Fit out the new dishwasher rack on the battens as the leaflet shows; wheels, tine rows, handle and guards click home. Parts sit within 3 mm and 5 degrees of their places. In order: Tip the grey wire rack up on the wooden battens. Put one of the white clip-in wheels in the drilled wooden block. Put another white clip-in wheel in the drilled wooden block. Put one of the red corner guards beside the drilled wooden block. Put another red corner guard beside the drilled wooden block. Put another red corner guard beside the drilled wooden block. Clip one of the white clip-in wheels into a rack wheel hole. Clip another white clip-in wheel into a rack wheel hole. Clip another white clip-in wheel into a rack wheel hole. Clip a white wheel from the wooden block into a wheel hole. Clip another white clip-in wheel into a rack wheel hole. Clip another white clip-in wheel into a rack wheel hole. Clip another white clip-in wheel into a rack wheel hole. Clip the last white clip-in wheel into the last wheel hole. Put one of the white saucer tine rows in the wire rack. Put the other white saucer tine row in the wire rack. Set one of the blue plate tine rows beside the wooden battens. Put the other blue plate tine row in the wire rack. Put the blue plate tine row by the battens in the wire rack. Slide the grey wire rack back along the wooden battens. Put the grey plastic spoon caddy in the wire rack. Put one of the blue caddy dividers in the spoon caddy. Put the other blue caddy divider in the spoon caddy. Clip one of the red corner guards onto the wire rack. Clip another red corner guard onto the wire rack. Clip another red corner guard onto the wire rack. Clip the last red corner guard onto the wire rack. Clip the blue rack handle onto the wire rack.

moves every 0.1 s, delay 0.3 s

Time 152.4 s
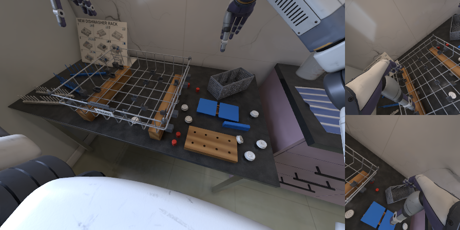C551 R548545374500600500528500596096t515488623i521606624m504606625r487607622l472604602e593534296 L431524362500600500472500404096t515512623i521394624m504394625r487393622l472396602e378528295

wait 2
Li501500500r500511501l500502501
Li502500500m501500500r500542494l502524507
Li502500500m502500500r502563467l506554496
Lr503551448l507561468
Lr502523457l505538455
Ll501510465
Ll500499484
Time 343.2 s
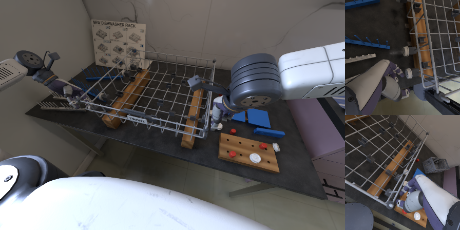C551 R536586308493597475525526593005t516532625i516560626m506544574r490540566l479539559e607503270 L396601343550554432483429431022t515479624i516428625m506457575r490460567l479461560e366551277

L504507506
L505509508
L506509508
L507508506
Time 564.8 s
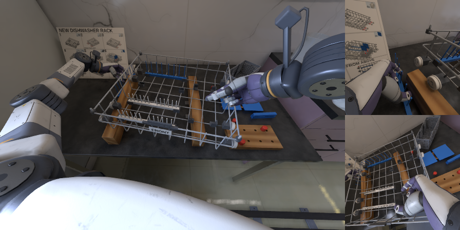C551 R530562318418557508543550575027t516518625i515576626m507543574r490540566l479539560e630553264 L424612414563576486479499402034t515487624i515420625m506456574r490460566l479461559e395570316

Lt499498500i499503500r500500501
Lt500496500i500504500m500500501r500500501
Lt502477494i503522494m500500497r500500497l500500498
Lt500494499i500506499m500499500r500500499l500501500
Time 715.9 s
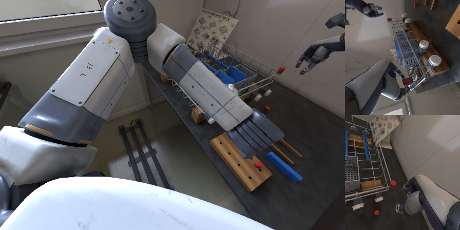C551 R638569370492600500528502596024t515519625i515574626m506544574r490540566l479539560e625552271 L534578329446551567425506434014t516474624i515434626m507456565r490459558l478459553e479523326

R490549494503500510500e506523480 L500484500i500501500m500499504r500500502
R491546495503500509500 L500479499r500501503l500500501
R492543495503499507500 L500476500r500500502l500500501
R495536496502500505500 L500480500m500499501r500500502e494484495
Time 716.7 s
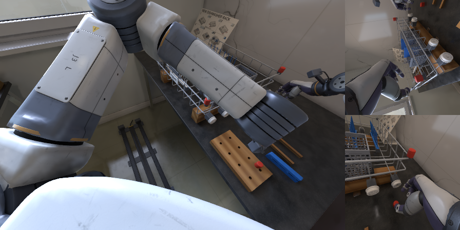C551 R632604361468594509528500596024t515519625i515574626m506544574r490540566l479539560e633572252 L534566329446552566425506434020t515478624i515429626m507457574r490460565l479461559e476517325

hold
R500500500
hold
hold
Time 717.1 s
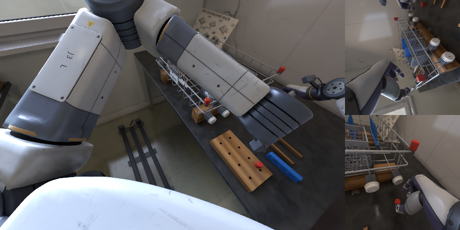C551 R632610360467594509528500596024t515519625i515574626m506544574r490540566l479539560e632575251 L534565329446551566425506434020t515478624i515429626m507456574r490460566l479461560e476514324

R500506500
R500512500
R501518501
R501521501
R500521500
R500518500
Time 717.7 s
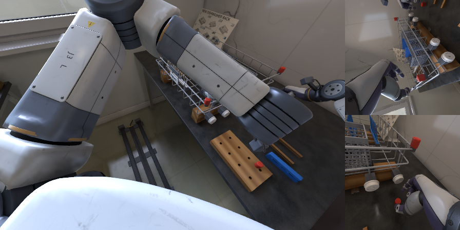C551 R632613360467594509528500596024t515519625i515574626m506544574r490540566l479539560e632576251 L534565329446551566425506434020t515478624i515429626m507456574r490460566l479461560e476514324

R501513500
R500510500
hold
hold
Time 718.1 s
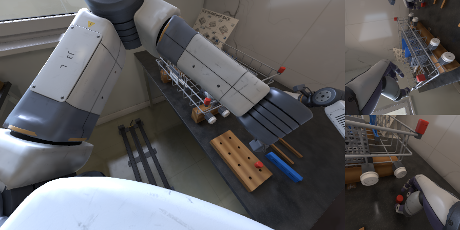C551 R632621361467594509528500596024t515519625i515574626m506544574r490540566l479539560e631579251 L534565329446551566425506434020t515478624i515429626m507456574r490460566l479461560e476514324

hold
Rt500507500i500494500
hold
Rt500506500i500494500
Rt500505500i500494500
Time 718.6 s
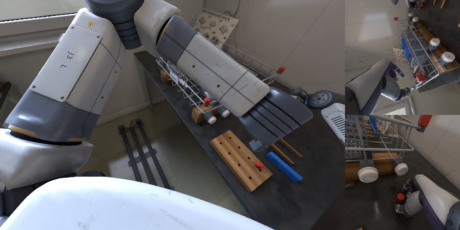C551 R632624361467594509528500596024t515519625i515574626m506544574r490540566l479539560e630580251 L534565329446551566425506434020t515478624i515429626m507456574r490460566l479461560e476514324

Rt500505500i500494500
Rt499505500i500493500
Rt500505500i501493500
Rt500502499i500497499
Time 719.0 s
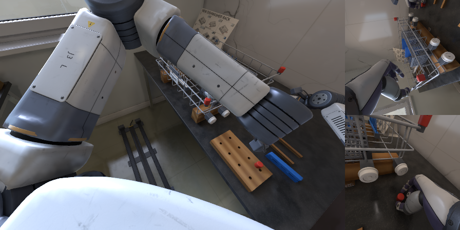C551 R632624361467594509528500596014t515527625i515568626m506543574r490540566l479539560e630580251 L534565329446551566425506434020t515478624i515429626m507456574r490460566l479461560e476514324

Rt501507498i501493498m500500499r500500499l500500499
Rt501511496i501490496m500500497r500500497l501500497
Rt502513496i502489496
Rt501513496i502488496m500500497r500500497l501501497
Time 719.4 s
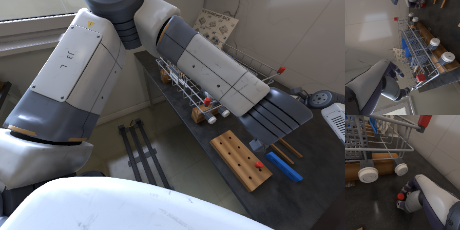C551 R632624361467594509528500596008t515529625i515563626m506544574r490540566l479539560e630580251 L534565329446551566425506434020t515478624i515429626m507456574r490460566l479461560e476514324

Rm500500497r500500497l501500497
Rt501512497m500500497r500500497l500500498
Rm500500497r500500497l500500498
R500498500 L500496500e499494497
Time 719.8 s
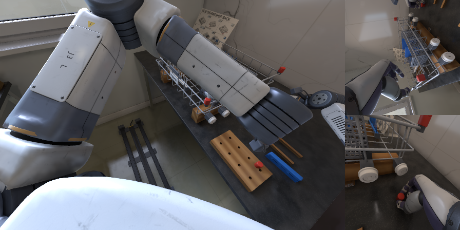C551 R632624361467594509528500596007t515531624i516562625m506544571r490540563l479539557e630580251 L534565329446551566425506434020t515478624i515429626m507456574r490460566l479461560e476514324

R500495500m500500497r500501497l500501498 L500489500e497483492
R500486500 L500477500e493468484
R500475500t502512497m500500497l500501498 L499465500e488456474
R501465499m500500497r499501498 L499456500e484450466
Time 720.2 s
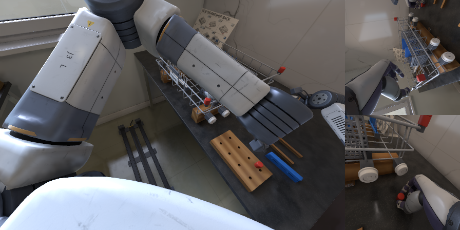C551 R632624361467594509528500596007t515531624i516562625m506544568r490540560l479539554e630580251 L534565329446551566425506434020t515478624i515429626m507456574r490460566l479461560e476513323

R500456499 L500450499e482457468
R500450500 L500447499e482471477
R500448501m500501499r500502499l500501499 L500448500e483482485
R500447501 L500450501e485480481
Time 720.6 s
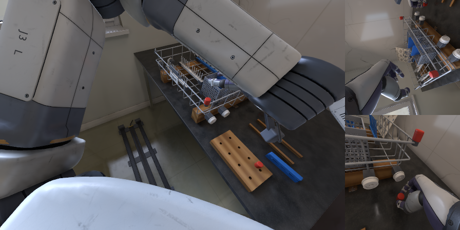C551 R632614361467594509528500596007t515531624i516562625m506544564r490541557l479541552e631576251 L534551329446551567425506434020t515478624i515429626m507456574r490460566l479461560e471496313

R500446500500500499500 L499453501e487478476
R497449501 L500460499e491484482
R492455505 L500472499e495493491
R483467513 L500485501
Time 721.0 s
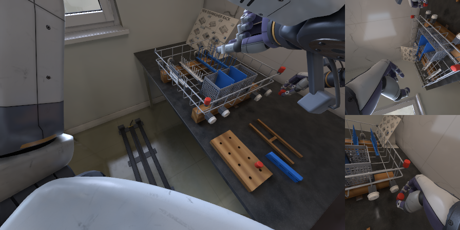C551 R632592361467594509528500596007t515531624i516562625m506545562r490543556l478541551e633568253 L534528329446552566425506434020t515478624i515429626m507456574r490460566l479461560e464485303

R472481520 L500494502
R462492525
R457497528500500499500
R455500529e482495529
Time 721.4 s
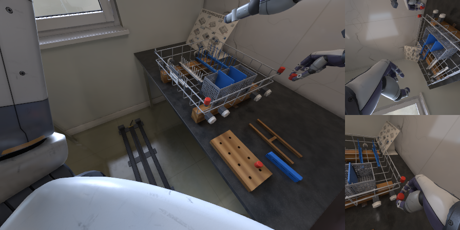C551 R629572363468594510528500596008t515531624i516562625m506545562r490543556l478542551e631560260 L534515329446552566425506434020t515478624i515429626m507456574r490460566l479461560e461481299

R455500530e480495528
R456500529e479494527
R458501528
R465500524500500499500
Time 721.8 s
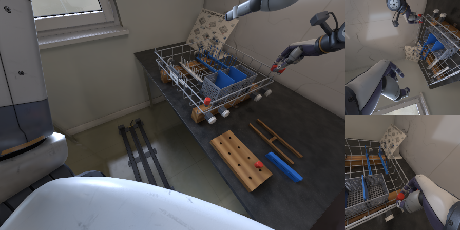C551 R611570375469595509528500596008t515531624i516562625m506545562r490543556l478542551e624559271 L534515328446551567425506434020t515478624i515429626m507456574r490460566l479461560e461481298

R475500517
R486499509
R495500503
hold
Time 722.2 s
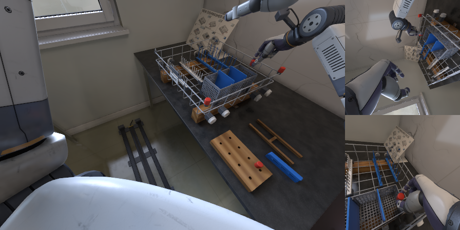C551 R595570385469595509528500596008t515531624i516562625m506545562r490543556l478542551e615556283 L534515329446551567425506434020t515478624i515429626m507456574r490460566l479461560e461481298

L500500500
hold
hold
hold
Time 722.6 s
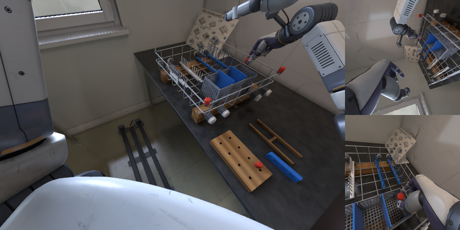C551 R590570389470595509528500596008t515531624i516562625m506545562r490543556l478542551e612556285 L534515329446551567425506434020t515478624i515429626m507456574r490460566l479461560e461481298

B502502498
B505505496
B508509493
B512513491
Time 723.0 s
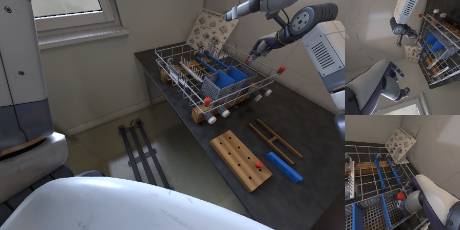C551 R590570389470595509528500596008t515531624i516562625m506545562r490543556l478542551e612556285 L534515329446551567425506434020t515478624i515429626m507456574r490460566l479461560e461481298

B517516488
B520520485
B522524482
B525528480
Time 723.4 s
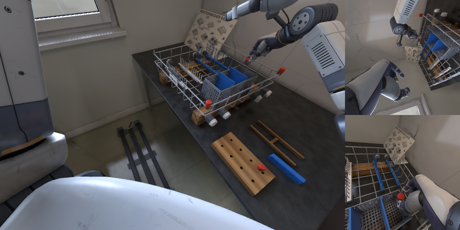C551 R590570389469595509528500596008t515531624i516562625m506545562r490543556l478542551e613556285 L534515329446551567425506434020t515478624i515429626m507456574r490460566l479461560e462481297

B528531478
B530534475
B532538473
B534542472
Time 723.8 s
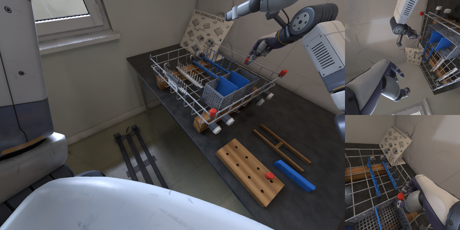C551 R590570389469595509528500596008t515531624i516562625m506545562r490543556l478542551e613556284 L534515329446551567425506434020t515478624i515429626m507456574r490460566l479461560e462481296

B535546470
B536549468
B537553467
B536555466
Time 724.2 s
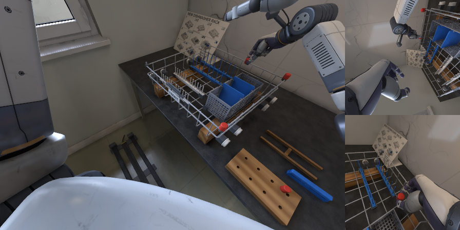C551 R590570389469595509528500596008t515531624i516562625m506545562r490543556l478542551e612556285 L534515329446551567425506434020t515478624i515429626m507456574r490460566l479461560e461481298

B536558465
B536561464
Rt502513497 B535563464
B533564463
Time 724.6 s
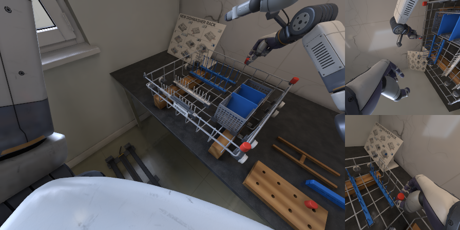C551 R590570389469595509528500596008t515531624i516562625m506545562r490543556l478542551e614556284 L534515329446551566425506434020t515478624i515429626m507456574r490460566l479461560e463481295

B532566462
B530567463
B527566464
B525566464
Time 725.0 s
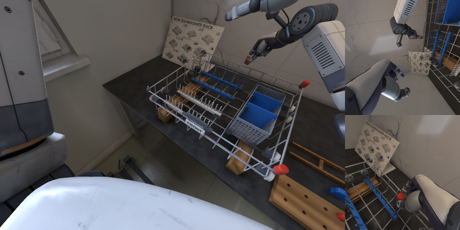C551 R590570389469595509528500596007t516531625i516562625m506545562r490543556l478542551e614556284 L534515329446551566425506434020t515478624i515429626m507456574r490460566l479461560e463481295

B523566464
R500500500 B520565465
B518562466
B516560468
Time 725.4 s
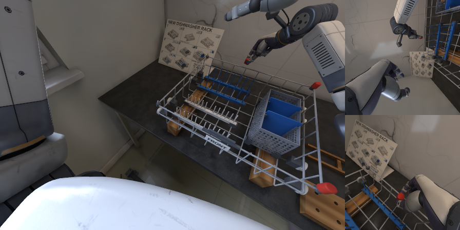C551 R590570389469595509528500596007t516531625i516562625m506545562r490543556l478542551e615556284 L534515329446551567425506434020t515478624i515429626m507456574r490460566l479461560e463481296

B513558469
B511555471
B509551473
B507547475
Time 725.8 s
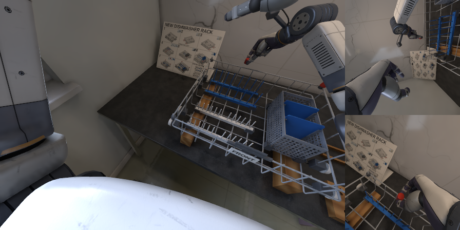C551 R590570389470595509528500596007t516531625i516562625m506545562r490543556l478542551e612556285 L534515329446552566425506434020t515478624i515429626m507456574r490460566l479461560e461481298

B506543477
B505538479
B503534482
B502530484
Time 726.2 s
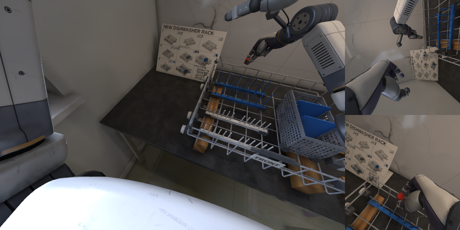C551 R590570389470595509528500596007t516531625i516562625m506545562r490543556l478542551e614556285 L534515329446552567425506434020t515478624i515429626m507456574r490460566l479461560e463481297

B502524487
B501519489
B501514492
B501509495
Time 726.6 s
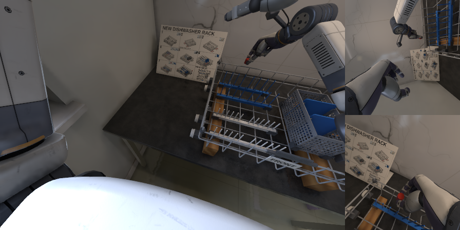C551 R590570389470595509528500596007t516531625i516562625m506545562r490543556l478542551e613556285 L534515329446552567425506434020t515478624i515429626m507456574r490460566l479461560e463481298

B500504498
hold
hold
hold
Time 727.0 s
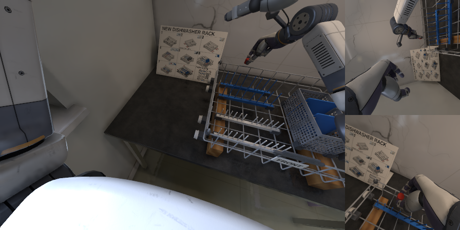C551 R590570389470595509528500596007t516531625i516562625m506545562r490543556l478542551e612556285 L534515329446552567425506434020t515478624i515429626m507456574r490460566l479461560e461481298

hold
hold
R494499504
R488498508
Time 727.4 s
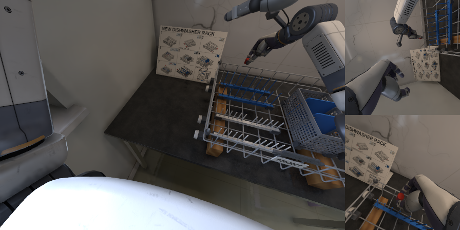C551 R590570389469595509528500596007t516531625i516562625m506545562r490543556l478542551e612556285 L534515329446551567425506434020t515478624i515429626m507456574r490460566l479461560e461481298

R478497515500501499500
R469495521500502499500
R463494524
R462494525500501499500
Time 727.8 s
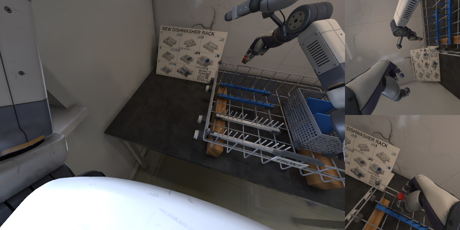C551 R586570391469595509528500596007t516531625i516562625m506545562r490543556l478542551e610555287 L534515329446551567425506434020t515478624i515429626m507456574r490460566l479461560e461481298

R466497523500502499500
R473501518
R482506512
R491508506
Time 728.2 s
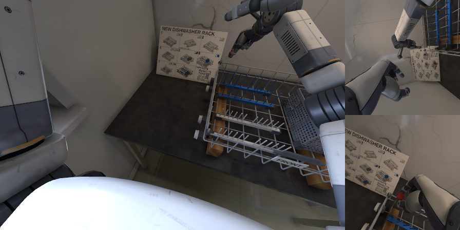C551 R571567401471595509530500595007t516531625i516562625m506545562r490543556l478542551e597551296 L534515329446551567425506434020t515478624i515429626m507456574r490460566l479461560e461481298

R497509502
R500507500
hold
hold
